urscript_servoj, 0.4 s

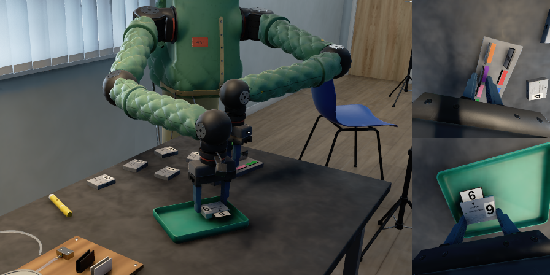R joints 73 24 -65 50 -114 93 -167, 1049 -272 29, 0 0 -100, 16 -99 0, 64. L joints 84 11 -91 79 84 -86 5, 838 -140 51, 0 0 -100, -89 -46 0, 20. Torso joints 615. Camera 2129 -633 615, -90 29 -33, 29 96 3
servoj([1.2782, 0.4117, -1.1280, 0.8775, -1.9916, 1.6267, -2.9064]) # right
rq_move(107) # right
servoj([1.4642, 0.1926, -1.5960, 1.3765, 1.4659, -1.5019, 0.0954]) # left
rq_move(208) # left
set_torso([0.615])

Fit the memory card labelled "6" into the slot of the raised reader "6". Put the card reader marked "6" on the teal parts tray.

servoj([1.2692, 0.4108, -1.1325, 0.8733, -1.9935, 1.6127, -2.9085]) # right
rq_move(130) # right
servoj([1.4522, 0.1924, -1.6004, 1.3747, 1.4537, -1.4925, 0.0959]) # left
